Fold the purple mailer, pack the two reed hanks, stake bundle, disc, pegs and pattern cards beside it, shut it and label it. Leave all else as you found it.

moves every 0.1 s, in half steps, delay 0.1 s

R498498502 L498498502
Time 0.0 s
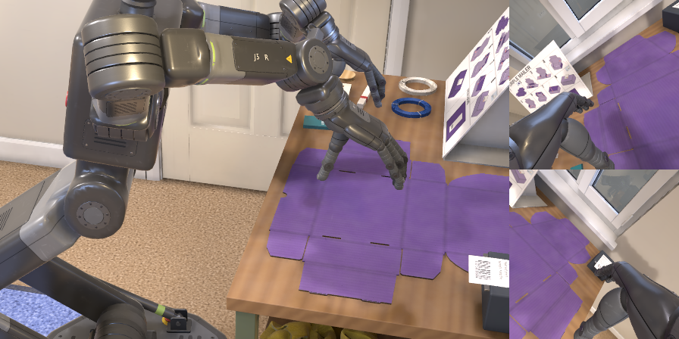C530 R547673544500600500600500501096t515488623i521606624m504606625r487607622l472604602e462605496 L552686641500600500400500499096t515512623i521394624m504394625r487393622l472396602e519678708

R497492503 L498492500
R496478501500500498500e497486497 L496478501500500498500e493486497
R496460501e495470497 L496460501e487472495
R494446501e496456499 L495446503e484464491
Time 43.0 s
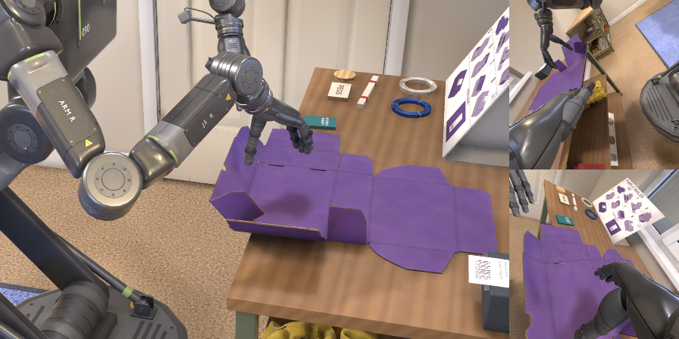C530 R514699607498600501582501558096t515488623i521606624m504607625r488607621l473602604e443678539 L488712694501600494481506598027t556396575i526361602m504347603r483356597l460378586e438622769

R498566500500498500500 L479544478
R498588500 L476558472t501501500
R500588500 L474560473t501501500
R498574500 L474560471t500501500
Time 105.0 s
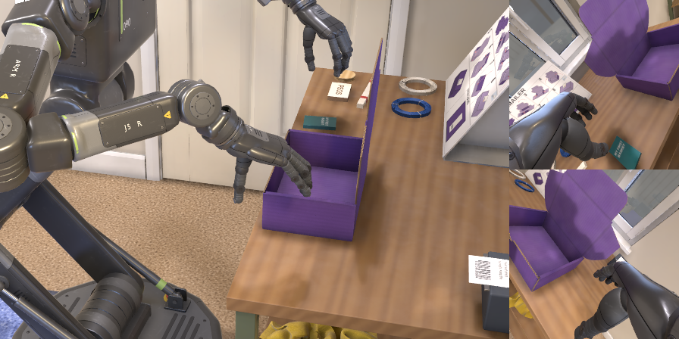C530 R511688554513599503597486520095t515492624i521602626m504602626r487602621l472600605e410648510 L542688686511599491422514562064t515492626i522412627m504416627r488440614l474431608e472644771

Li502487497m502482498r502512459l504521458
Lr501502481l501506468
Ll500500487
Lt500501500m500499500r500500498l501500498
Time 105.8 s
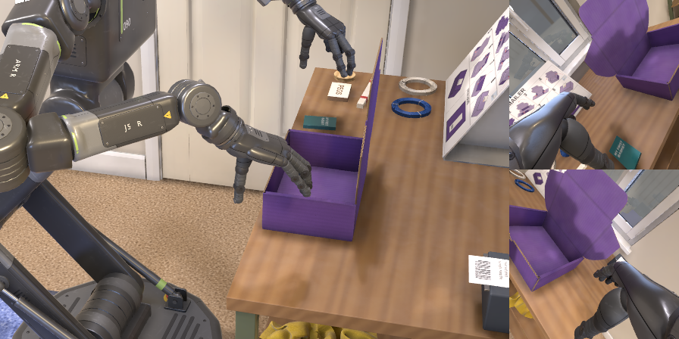C530 R511688554513599503597486520095t515492624i521602626m504602626r487602621l472600605e410648510 L542688686511599491422514561096t515511623i524397625m506394625r490460567l479461560e472644771

L567510566503482503500i500508499m500512500
L572510571503482503500t500490500m500511500
L570510572503482505500t500489500i500506499m500512500
L571510574503480505500t500486500i500511500m500512500
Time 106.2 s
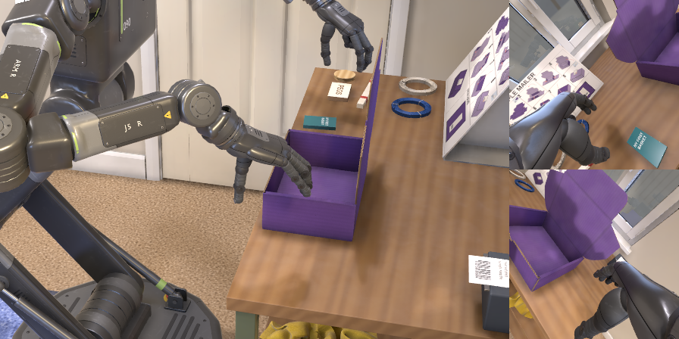C530 R511688554513599503597486520095t515492624i521602626m504602626r487602621l472600605e410648510 L556690699509599494416511553070t515493624i524408625m506409625r490460566l479461560e473644770

L571512574503480503500t500487500i500513500m500512500
L573510573503480503500t500496500i500512500m500512500
L573510573503480503500t500498500i500506500m500505500
L572510571503482503500t500498500i500505500m500505500
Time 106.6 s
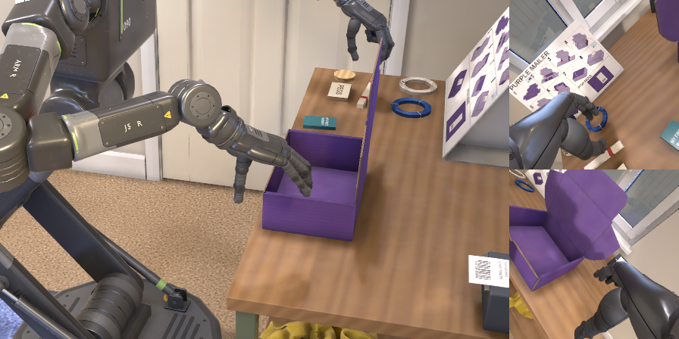C530 R511688554513599503597486520095t515492624i521602626m504602626r487602621l472600605e410647510 L571692714505600496409506541042t515481625i524423625m506425625r490460566l479461560e477647768

L570510572503482505500t500501500i500501500m500501500
L570510572503480505500t501492499i500505500m500506499r500500499l500500499
L570510572505480503500t500499500i500502500m500501500
L567514573505480503500t500491499i500504500m500504499
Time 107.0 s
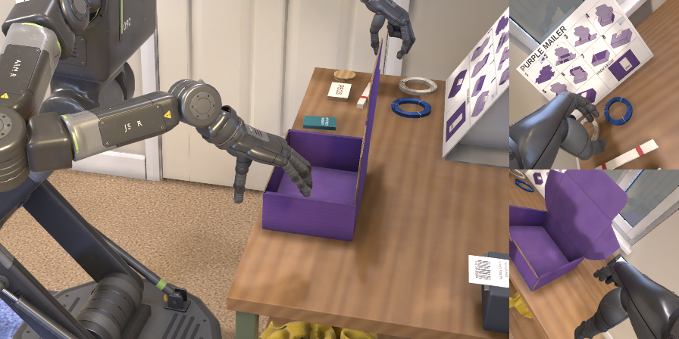C530 R511688554513599503597486520095t515492624i521602626m504602626r487602621l472600605e410647510 L586695729501600498404502528035t515478624i524427625m506429625r490460566l478461559e485651761

L556524571502486501500t499502500i500499500m500498500l501500500
L538542567502492501500i500499500r500500501
L519558553i500499500
L505570532
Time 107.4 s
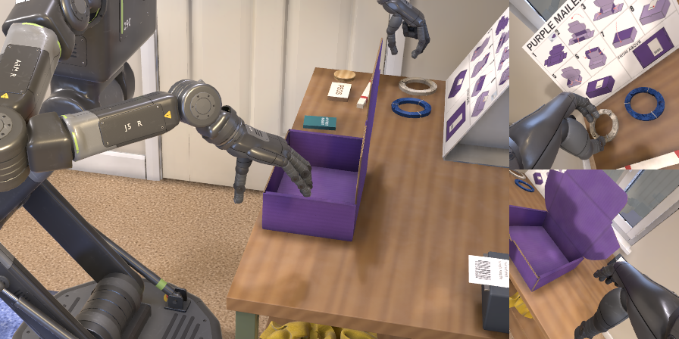C530 R511688554513599503597486520095t515492624i521602626m504602626r487602621l472600605e410647510 L597701743499600499402499520035t515478624i524427625m506428625r490460566l479461559e493653753

L497556513
L497528503
L496504499501498498500
hold
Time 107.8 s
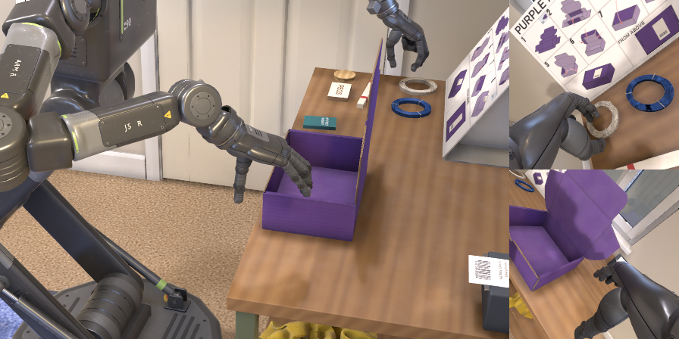C530 R511688554513599503597486520095t515492624i521602626m504602626r487602621l472600605e410647510 L598711746499600500402500520036t515479624i524428625m506428625r490460566l479461559e495656750

L494498499
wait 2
L495496497
L497494495
hold
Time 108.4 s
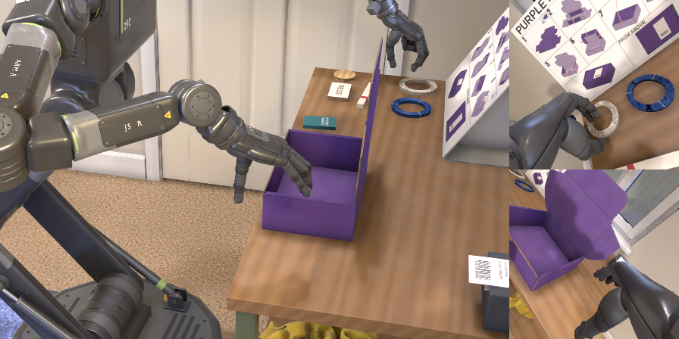C530 R511688554513599503597486520095t515492624i521602626m504602626r487602621l472600605e410647510 L597710746500600500402500520036t515479624i524428625m506428625r490460566l479461559e495656750

hold
hold
L496518499
L494538499
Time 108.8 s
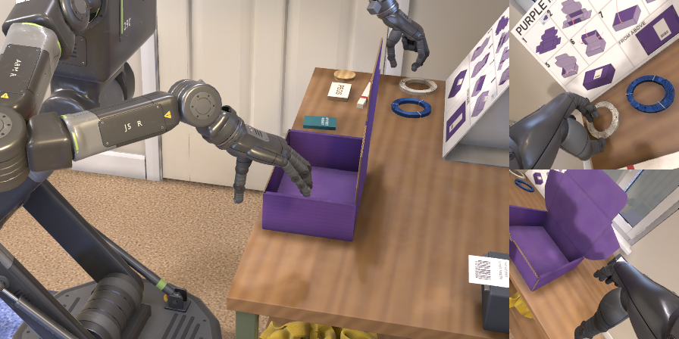C530 R511688554513599503597486520095t515492624i521602626m504602626r487602621l472600605e410647510 L598710746500600500402500520036t515479624i524428625m506428625r490460566l479461559e495656750

L494548499
L494540499
L494534499
L493528497
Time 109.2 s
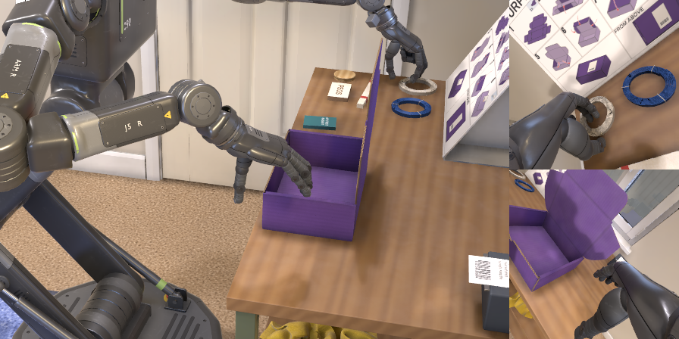C530 R511688554513599503597486520095t515492624i521602626m504602626r487602621l472600605e410647510 L598719747500600500402500520036t515479624i524428625m506428625r490460566l479461559e496659748

L493516497
hold
hold
Lt501497500i500502500m500502500
Lt501495500i500505500m500504500
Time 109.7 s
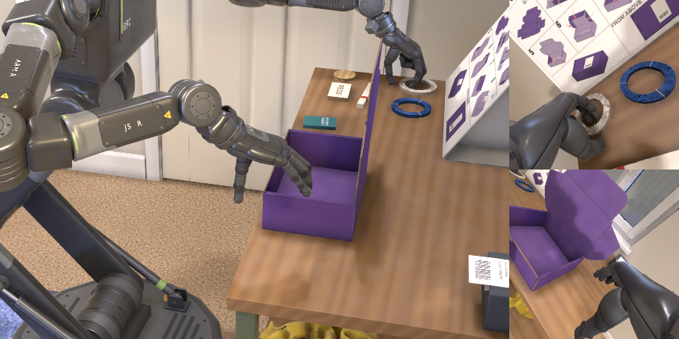C530 R511688554513599503597486520095t515492624i521602626m504602626r487602621l472600605e410647510 L598722746500600500402500520036t515479624i524428625m506428625r490460566l479461559e496661746

hold
Lt500496500i500505500m500504500
Lt500497500i500505500m500504500
Lt500497500i500505500m500504500
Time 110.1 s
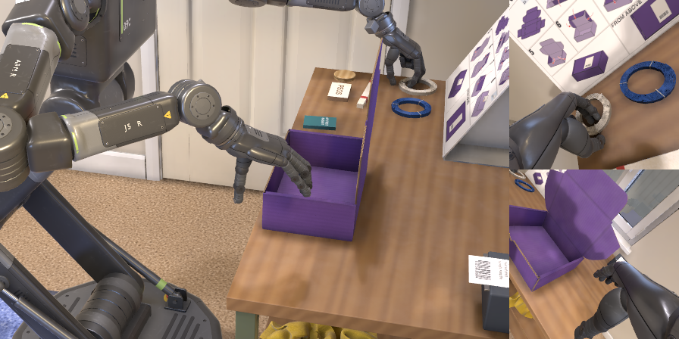C530 R511688554513599503597486520095t515492624i521602626m504602626r487602621l472600605e410647510 L598722746500600500402500520026t515474624i524433625m506432625r490460566l479461559e496661746

Lt500497500i500505500m500504500
Lt500496500i500505500m500504500
Lt500496500i500506500m500504500
Lt500496500i500506499m500504500
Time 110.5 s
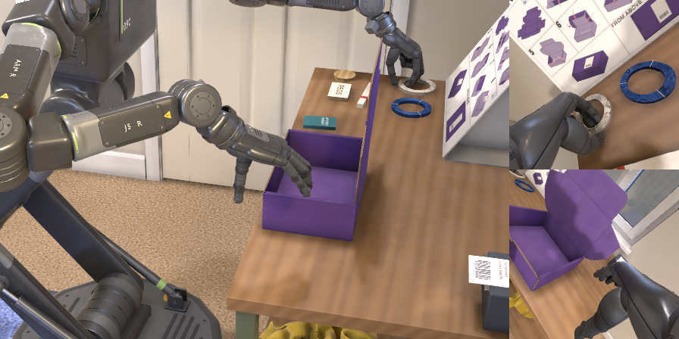C530 R511688554513599503597486520095t515492624i521602626m504602626r487602621l472600605e410647510 L598722746500600500402500520018t515470624i524438626m506437625r490460566l479461559e496661746

Lt500501500i500501499m500505500
Lt500497499i499503499m500501500r500500499
Lt501492498i499504499m500502499r500500498l500499499
Lt501490498i499505499r500500497l500500497
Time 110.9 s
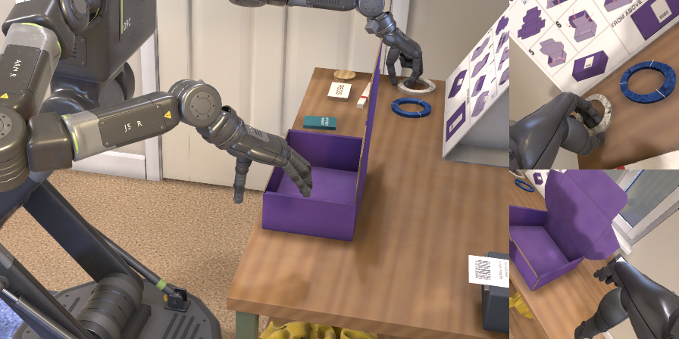C530 R511688554513599503597486520095t515492624i521602626m504602626r487602621l472600605e410647510 L598722746500600500402500520016t515471624i524440625m506440626r490460566l479461559e496661746

L495496497r500500497
L495476497i499505499m500503499r500500497l501500497
L495452497r500500497
L489428490500502500500m499504498r500500497l501499498e504474516
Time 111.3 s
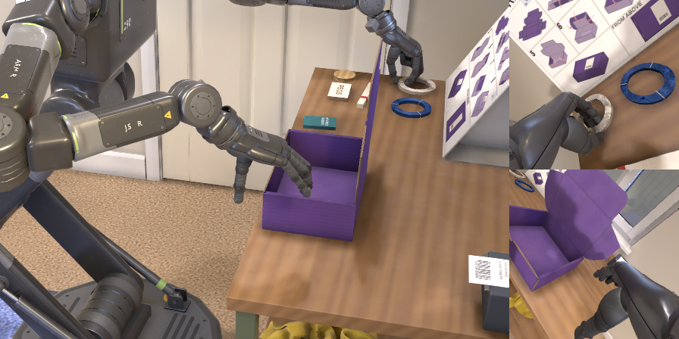C530 R511688554513599503597486520095t515492624i521602626m504602626r487602621l472600605e410647510 L598720746500600500402500520015t515469624i524440626m507439625r491460562l479461556e496660746

L482422477500504500500r500500497l500500498e497472521
L466438453500510500500
L452462427500518500500r499499498l500499498
L442480411500522500500
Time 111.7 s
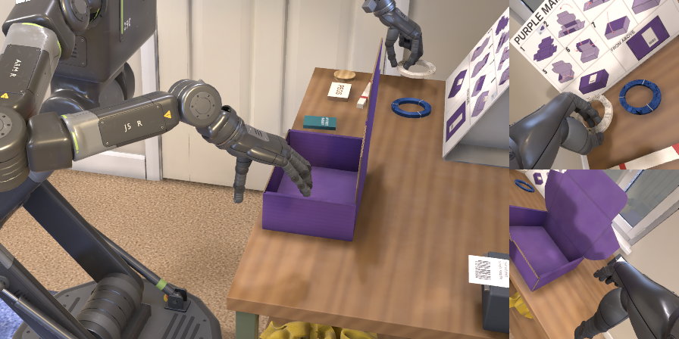C530 R511688554513599503597486520095t515492624i521602626m504602626r487602621l472600605e410647510 L594707740500600500403500525015t515469624i524440626m506439625r491460559l479461554e492655754

L439484406498522500500
L436486404498522500500m500503499r500499499l500499499
L436488404498522500500
L436488404500522500500
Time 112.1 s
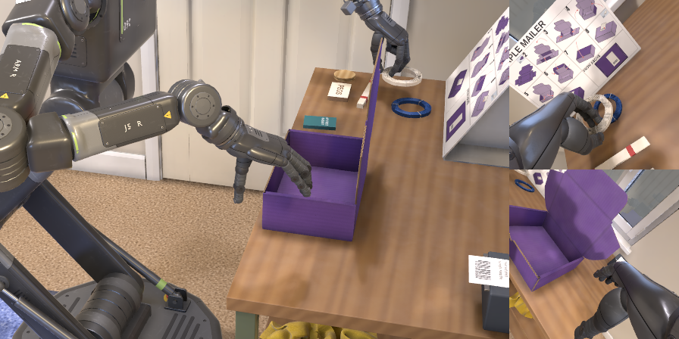C530 R511688554513599503597486520095t515492624i521602626m504602626r487602621l472600605e410647510 L582704721500600500408500539015t515469624i524440626m506439625r490459558l479459552e486655759

L438488404500520500500r500499499
L438486402500520500500
L438486402498522500500
L436486404498522500500
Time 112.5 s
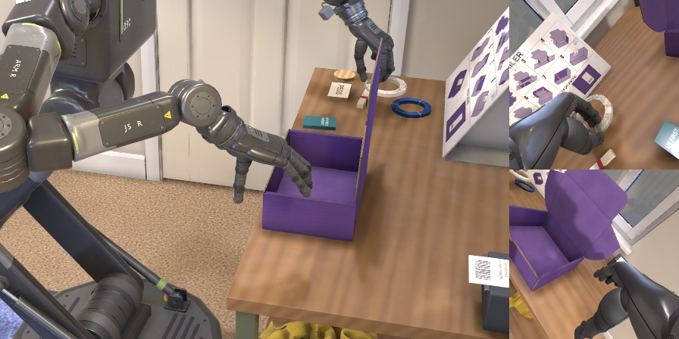C530 R511688554513599503597486520095t515492624i521602626m504602626r487602621l472600605e410647510 L570702702501600500415500552015t515469624i524440626m506439625r490458557l479459552e484656760

L438488404498522500500
L438488404500522502500
L438486404500522500500
L438486404500522500500
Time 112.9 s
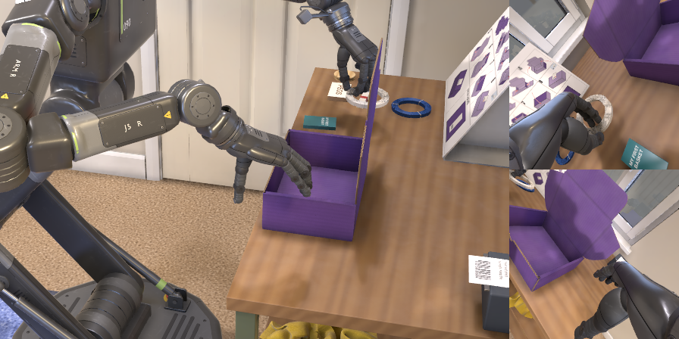C530 R511688554513599503597486520095t515492624i521602626m504602626r487602621l472600605e410648510 L558699683500600500424500565015t515469624i524440626m506439625r490458557l479459552e485659757

L438486404500522500500e532522460
L438488404500522500500e534522453
L440488403500522500500
L445490400500522500500
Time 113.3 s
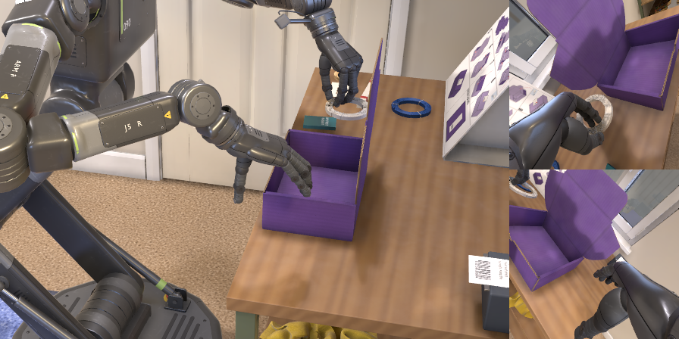C530 R511688554513599503597486520095t515492624i521602626m504602626r487602621l472600605e410648510 L546697664501600500434500575015t515469624i524440626m506439625r490458557l479459552e490663750

L451494397499522502500
L458498393498522500500
L464500391500522500500
L466498391500522500500
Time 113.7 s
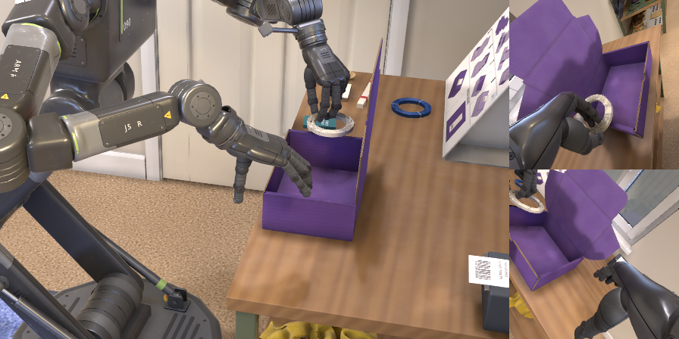C530 R511688554513599503597486520095t515492624i521602626m504602626r487602621l472600605e410648510 L537696643500600500447500585015t515469624i524440626m506439625r490458557l479459552e497669737

L464498391500522500500
L464498391500522500500
L467502395500520498500
L469516403500518500500
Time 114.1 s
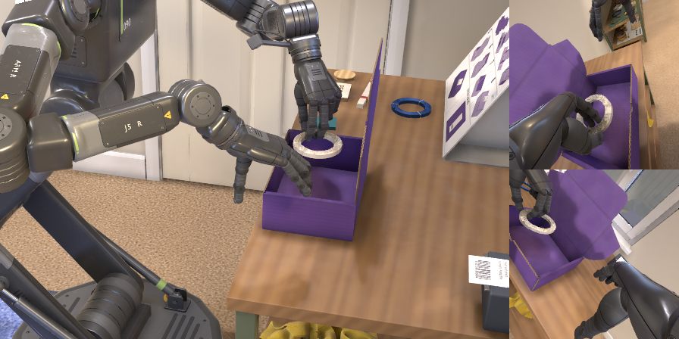C530 R511688554513599503597486520095t515492624i521602626m504602626r487602621l472600605e410648510 L530696621500600500460500592015t515469624i524440626m506439625r490458557l479459552e504672718

L472534416498514500500
L482562441
L490584465
L494592483500502498500
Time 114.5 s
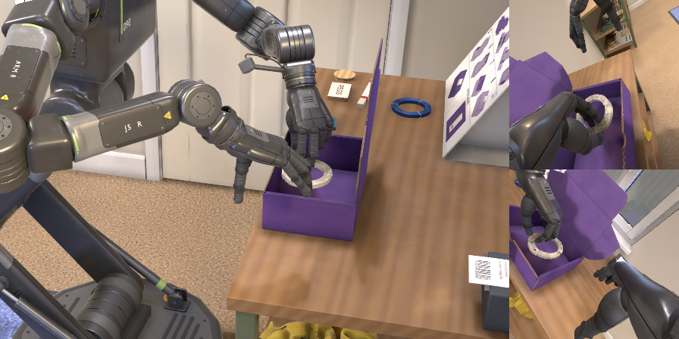C530 R511688554513599503597486520095t515492624i521602626m504602626r487602621l472600605e410648510 L526705606499600500468500595015t515469624i524440626m506439625r490458557l479459552e505675704

R496500499 L496584493
L496564499t500492497
L496544501
L498524500
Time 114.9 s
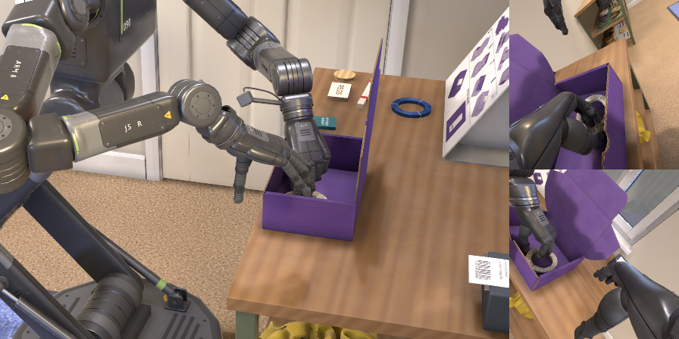C530 R511688554513599503597486520095t515492624i521602626m504602626r487602621l472600605e410648510 L526720605500600500469500595015t515469624i524440626m506439625r490458557l479459552e500681703

L498508499
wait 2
L498498499t500496499i500502499m500502499
L498492499t500499500i500499500m500500501
L498470499t500501500m500499500
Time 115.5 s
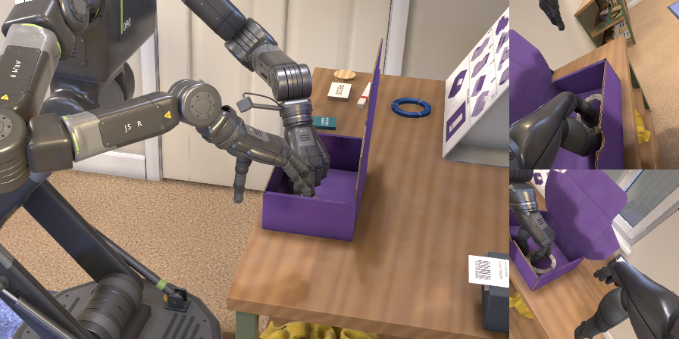C530 R511688554513599503597486520095t515492624i521602626m504602626r487602621l472600605e410648510 L526721605500600499469500595015t514470624i523440626m506439625r490458557l479459552e499682703

L498442499t500502500i500498500m500498500
L498414500t500502500i500498500m500498499e534464494
L497398503t500503500i500497500m500497500
L502404518502496500500t501508500i500489500m500491500r500500503l500502502
